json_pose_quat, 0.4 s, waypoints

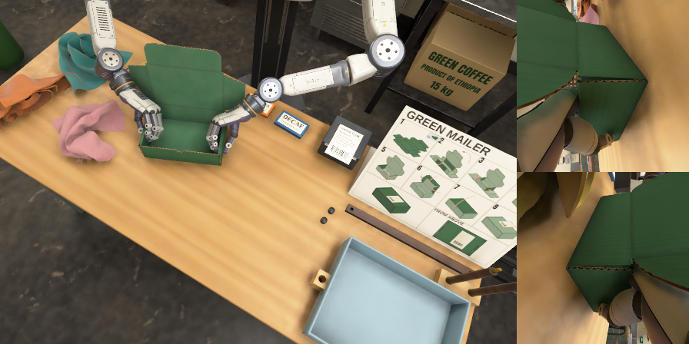R 594 -343 27, 72 3 -69, 8 99 12, 4, tips 8 41 123, 21 58 125, 4 61 124, -13 64 121, -29 66 110. L 609 -121 33, 73 -9 -68, 0 99 -12, 9, tips 14 -34 125, 21 -59 125, 4 -58 126, -13 -59 122, -28 -60 110. Base. Camera 1080 -25 884, -43 2 -90, -10 99 7
{"right": {"position": [0.594, -0.343, 0.027], "rotation": [0.390, 0.060, 0.918, 0.042], "gripper": 0.004, "thumb": [0.008, 0.041, 0.123], "index": [0.021, 0.058, 0.125], "middle": [0.004, 0.061, 0.124], "ring": [-0.013, 0.064, 0.121], "little": [-0.029, 0.066, 0.110]}, "left": {"position": [0.609, -0.121, 0.033], "rotation": [0.396, -0.023, 0.916, -0.057], "gripper": 0.009, "thumb": [0.014, -0.034, 0.125], "index": [0.021, -0.059, 0.125], "middle": [0.004, -0.058, 0.126], "ring": [-0.013, -0.059, 0.122], "little": [-0.028, -0.060, 0.110]}, "base": [0.000, 0.000, 0.000]}

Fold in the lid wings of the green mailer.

{"right": {"position": [0.596, -0.343, 0.008], "rotation": [0.392, 0.059, 0.917, 0.041], "gripper": 0.000, "thumb": [0.018, 0.058, 0.116], "index": [0.020, 0.050, 0.122], "middle": [0.004, 0.057, 0.123], "ring": [-0.013, 0.062, 0.121], "little": [-0.028, 0.062, 0.109]}, "left": {"position": [0.612, -0.123, 0.016], "rotation": [0.393, -0.024, 0.918, -0.055], "gripper": 0.006, "thumb": [0.015, -0.033, 0.124], "index": [0.021, -0.051, 0.126], "middle": [0.004, -0.057, 0.125], "ring": [-0.013, -0.058, 0.121], "little": [-0.027, -0.059, 0.109]}}
